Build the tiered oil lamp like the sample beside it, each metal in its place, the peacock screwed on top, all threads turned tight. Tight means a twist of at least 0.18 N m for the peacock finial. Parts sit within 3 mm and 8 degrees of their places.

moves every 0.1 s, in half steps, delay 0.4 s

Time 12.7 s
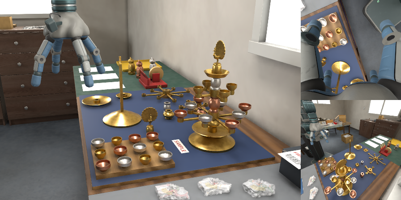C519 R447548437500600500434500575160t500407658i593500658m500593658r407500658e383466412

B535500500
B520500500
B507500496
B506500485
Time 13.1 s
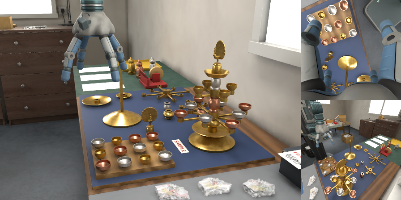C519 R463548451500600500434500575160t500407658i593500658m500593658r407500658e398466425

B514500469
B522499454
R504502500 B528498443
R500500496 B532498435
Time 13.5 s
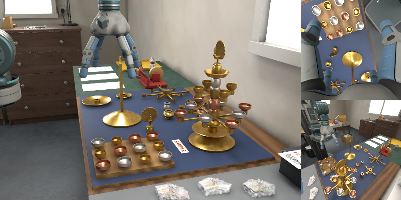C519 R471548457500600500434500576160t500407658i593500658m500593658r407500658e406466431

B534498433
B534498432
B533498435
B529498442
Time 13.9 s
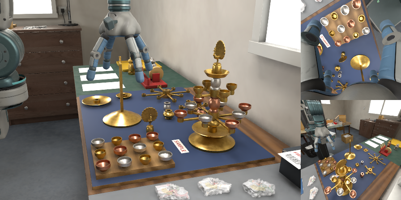C519 R481548446500600500445500583160t500407658i593500658m500593658r407500658e413466429

B524499453
B517499467
R499498502 B510500482
hold
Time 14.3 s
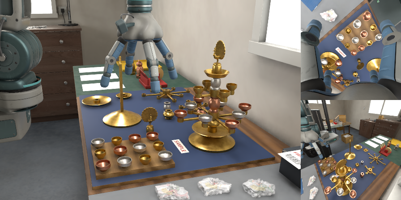C519 R494548426500600500463500593160t500407658i593500658m500593658r407500658e424466424

R498500503
hold
hold
hold
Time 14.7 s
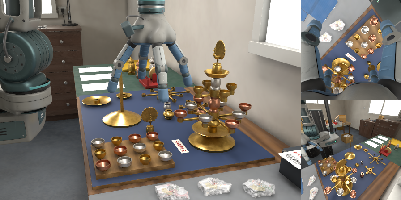C519 R500548415500600500474500597160t500407658i593500658m500593658r407500658e430466420

hold
R485500517t500504500i496500500m500496500r504500500
R468500535500502500500t500507501i495500501m500495501r505500501
R448506557500504500500t500510504i485500505m500485505r515500505
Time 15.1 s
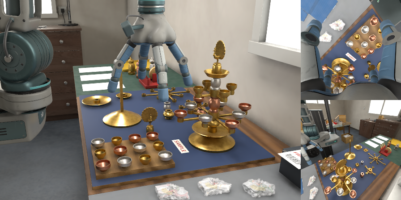C519 R500548415500600500474500596160t500407658i593500658m500593658r407500658e430466421

R434514573500504500500t500504499i496500499m500496499r504500499
R427520580500504500500i499500498m500499498r501500498
R426520582502504501500
R425520584501506503500t500502499i498500499m500498499r502500499
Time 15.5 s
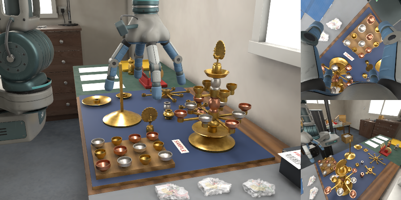C519 R495549420500600500475500597158t500412658i589500658m500589658r411500658e426466421

R425522584501506503500t500510502i486500503m500486503r514500503
R427522585t500502500i498500500m500498500r502500500e469520477
R429522586502504501500e493514461
R432522588502504501500t500496499e520506458
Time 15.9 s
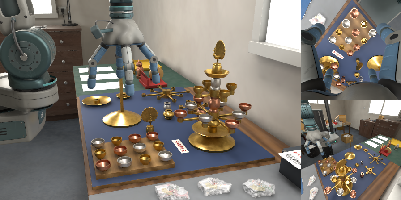C519 R482552435501600500478501597151t500415657i585500658m500585658r415500658e413467423

R436524590501504503500e546496469
R441524593501506503500e562488493
R446526596e569482520
R450526601503504502500e568478550
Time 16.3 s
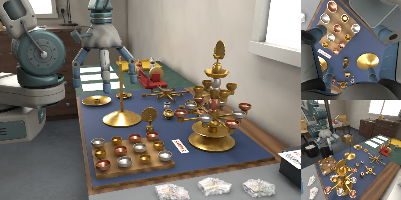C519 R467557452501600499481501598142t500419658i580500658m500580658r420500658e407471418

R453528603503506502500e561478573
R460528604502506501500e551482590
R466530605502504501500
R471532608502504501500
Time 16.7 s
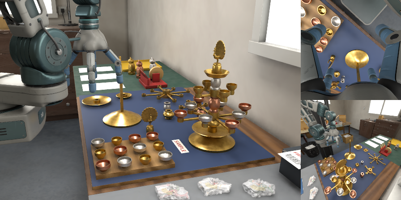C519 R454562472501600499485501599146t500417657i582500658m500582658r418500658e419469416

R477532610502504501500
R484532609502504501500
R487532608502504501500
R492532609503506499500
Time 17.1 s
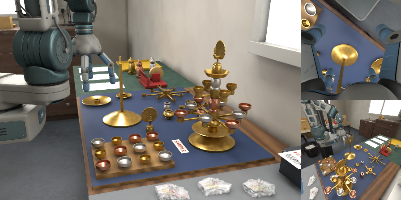C519 R445569496501600499489501599146t500417657i582500658m500582658r418500658e430466434

R493532610503506499500
R493534610503506499500
R495534611
R495534611503504499500e500540598
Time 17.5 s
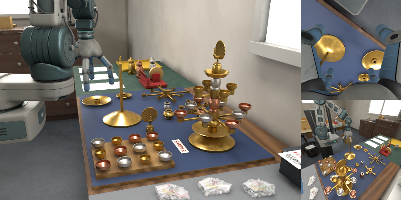C519 R441576518500600499493501600146t500417657i582500658m500582658r418500658e434467459

R495534606502506501500e501546596
R497542589e501544582
R498550571503504499500
R498552543
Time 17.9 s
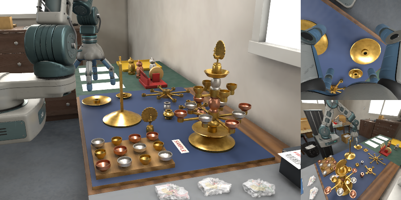C519 R440583541500600499496501600146t500417657i582500658m500582658r417500658e434473482

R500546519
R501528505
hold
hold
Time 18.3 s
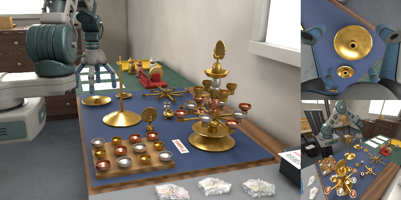C519 R439592558500600499500501600146t500417657i582500658m500582658r417500658e434482500

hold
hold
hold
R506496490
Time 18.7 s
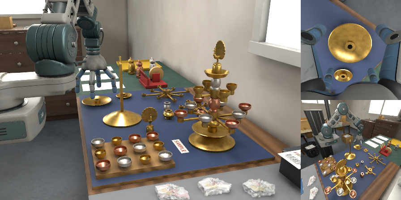C519 R439597560500600500500500600146t500417657i582500658m500582658r417500658e434485505

R512492475
R521492457
R525498445
R521504452
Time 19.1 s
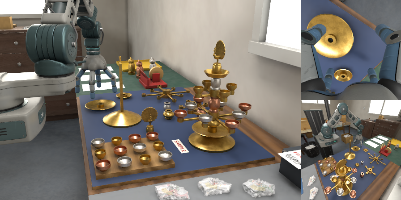C519 R439597560500600500500500600146t500417657i582500658m500582658r417500658e434485504

R514508469
R506506485497502501500
R503502495
hold
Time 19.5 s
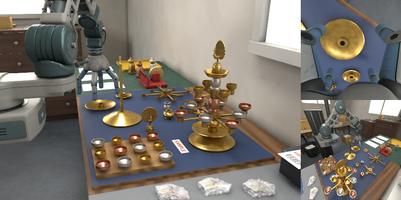C519 R443596550500600500500500600146t500417657i582500658m500582658r417500658e436482498

hold
R502514492
R505528487501498498500
R504540489
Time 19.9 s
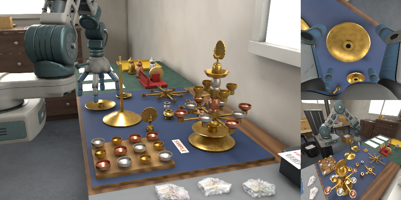C519 R445597548500600500501500600146t500417657i582500658m500582658r417500658e437482496

R503544495t500506500i494500500m500494500r506500500
R501542498t500512500i488500500m500488500r512500500
R500534500t500512500
R500520500t500506500i489500500m500489500r511500500
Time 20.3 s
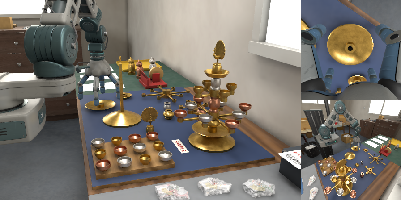C519 R446601546500600500500500600146t500417657i582500658m500582658r417500658e438483497

Rt500503500i496500500m500496500r504500500
Rt500506501i490500501m500490501r509500501
Rt500511501i484500501m500484501r515500501
hold
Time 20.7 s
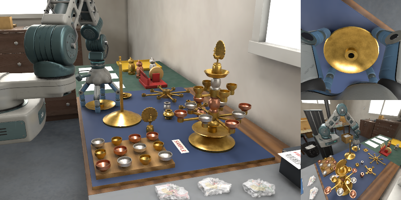C519 R446609545500600500500500600125t500429657i572500658m500573658r428500658e438487501

R500490500i484500501m500484501
R500468500
R501436498t500509500i485500501r515500501
R504408493500502500500
R509394489
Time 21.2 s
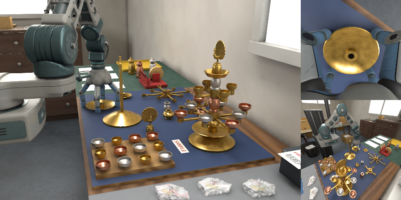C519 R446609545500600500500500600122t500431658i571500658m500571658r430500658e439487501

R511392486500502500500
R515392479500502500500
R521394473500504500500
R525396469500506500500
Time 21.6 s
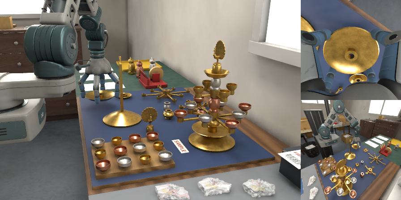C519 R446595545500600500501500600122t500431658i571500658m500571658r430500658e438481495

R525398469
R524398468499504502500
R525400466497504501500
R530404462498506499500
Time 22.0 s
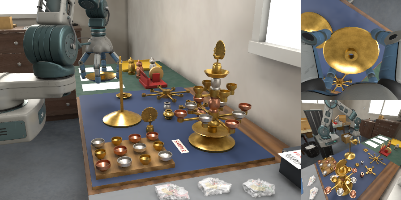C519 R450573540501600501503499600122t500431658i570500658m500571658r430500658e437472480

R532410458500506500500
R539430449500506500500
R548460438
R553486429500504500500
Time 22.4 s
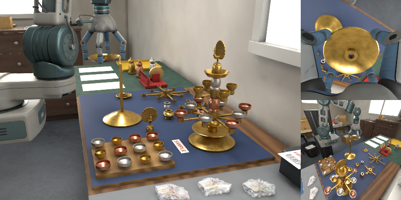C519 R454554534500600500505500600122t500431658i570500658m500571658r430500658e436468467

R553504429499504502500
R543514442498504499500
R529518463498504499500
R512514484
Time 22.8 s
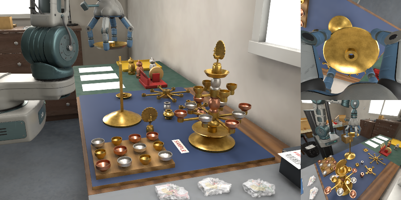C519 R464540521500600501509499600122t500431658i570500658m500571658r430500658e435466456

R504504493
hold
hold
hold
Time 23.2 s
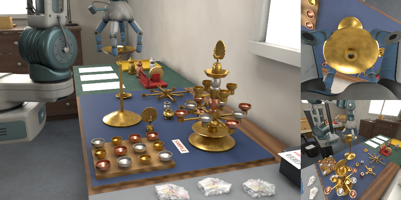C519 R472543511500600500512500599122t500431658i570500658m500571658r430500658e435466450

R499514502t500508501i487500501m500486501r513500501
R499532502t500506501i489500501m500488501r510500501
R500540500t500505501i491500501m500490501r509500501
R498540499t500504500i492500500m500491500r508500500
R498540499i493500500m500492500r507500500
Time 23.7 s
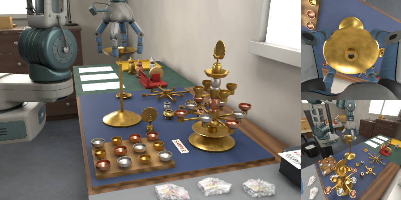C519 R472544510500600500512500599122t500431658i570500658m500571658r430500658e435466449

R500540500t500504500i494500500r506500500
R500542500m500493500e513506505
R500540500502500497500m500493501
R498532499510500487500t500503501i494500501m500494501r505500501
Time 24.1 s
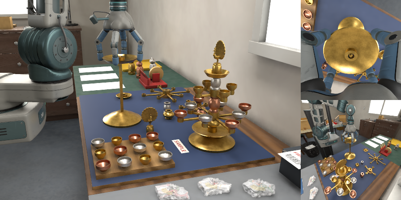C519 R472552510500600500512500599123t500430658i571500658m500572658r429500658e436466451

R497522498518500478500i495500501
R495514497523500472500
R496510495524498470500t500504500m500495500r505500500
R492510493524500470500i495500500
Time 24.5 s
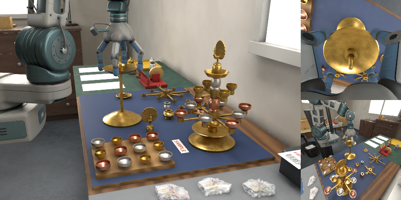C519 R472561510501600500512500599123t500430658i571500658m500572658r429500658e439467453

R489508491524500470500
R487512490523500469500t500504500i494500500m500494500r507500500
R491518492523500469500t500505500i494500500m500495500r505500500
R493536496517500480500t500505500i494500500m500495500r505500500e492504514
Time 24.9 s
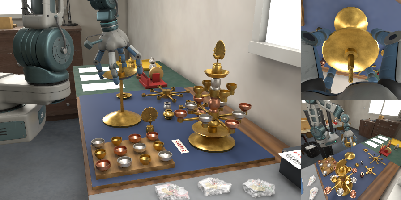C519 R472565510519597515510483598122t500430658i571500658m500571658r429500658e433466444

R497552498508500491500t500506500i493500500m500495500r505500500e490510541
R498564499e494518554
R499564502t500504499e497524552
R500564500i497500499r501500499e499528548
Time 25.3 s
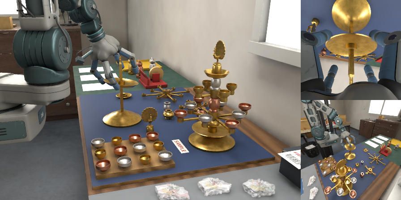C519 R470568509540587531504465594113t500433658i567500658m500565658r436500658e431466436

R500562500e502530548
R500556500t500503500m500499499r501500499
R500546500
R500536500i499500500
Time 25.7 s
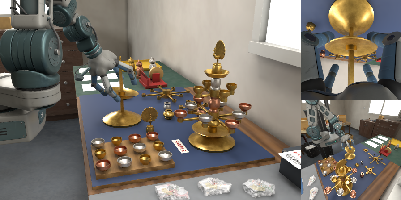C519 R470580509543584533503462592103t500438658i561500658m500560658r440500658e429469446

R500530500
R500516500
R500504500r499500500
hold
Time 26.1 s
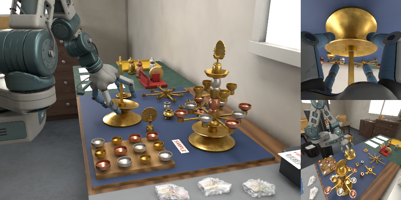C519 R470592509543584533503462592100t500440657i560500657m500559657r441500657e430475456

hold
R491500495t500501500i500500501
R486500489t500499500i501500500r501500500
R483500485t500497500i502500500m500502500r498500500
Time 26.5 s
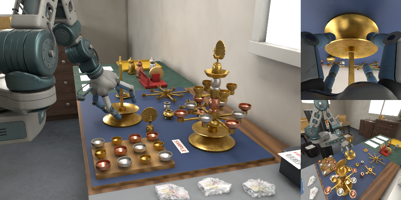C519 R470596509543584533503462592099t500441657i560500657m500559657r441500657e431477460

R485496486t500495500i504500500m500505500r496500500
R491478492t500488500i512500500m500513500r487500500
R497454498t500488500i512500500m500513500r487500500e489478447
R500426500m500509500e485468419
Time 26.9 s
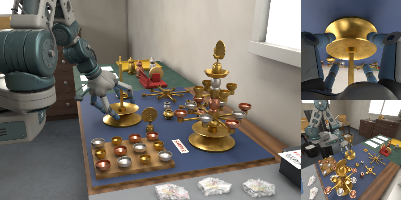C519 R468596507543584534503462592100t500441657i560500658m500559657r441500657e430477459

R501404498
R500394500
R504394500t500506500i494500500m500493500r507500500
R515402495t500512500i489500500m500487500r513500500
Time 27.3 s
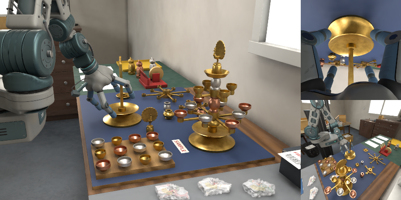C519 R466592506543584534503462592120t500430657i570500658m500569657r431500657e427474453

R531414486499502502500t500512500i488500500m500487500r513500500
R556438475t500512500i489500500m500488500r513500500
R578464467499502502500t500512500i488500500m500488500r512500500
R591492463498502503500t500512500i488500500m500488500r512500500
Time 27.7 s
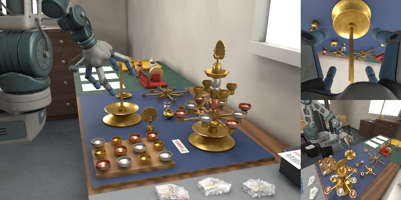C519 R467567506543584534503461592121t500430657i570500658m500570657r430500657e425467434

R595514468498502503500t500512500i488500500m500488500r512500500
R595536484498504503500t500512500i488500500m500488500r512500500
R590550502t500511500i488500500m500488500r512500500
R576564524499502502500t500505500i494500500m500495500r505500500
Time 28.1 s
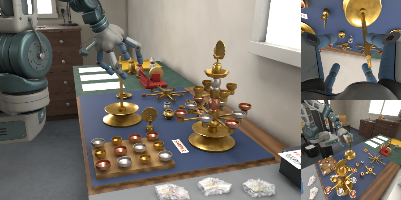C519 R480556500542585533504462593089t500446657i556500658m500554657r446500657e424466423

R562574541496504502500t500504500i494500500m500495500r504500500
R553580552t500502499i496500499m500497499r503500499
R546582555499502502500t500505499i492500498m500493498r507500498e567550579
R538582546499502502500t500502500i497500499m500498500r502500500
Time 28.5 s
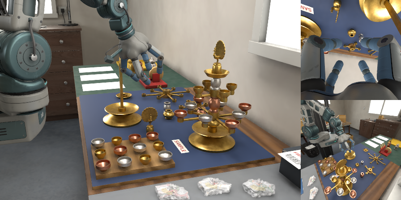C519 R497563497540586530507464593064t500459657i544500658m500542657r458500657e431467431

R528578535t500504499i494500498m500495499r505500499
R515566525500502500500t500498501i502500501m500502501r498500501
R505550512
R499526502
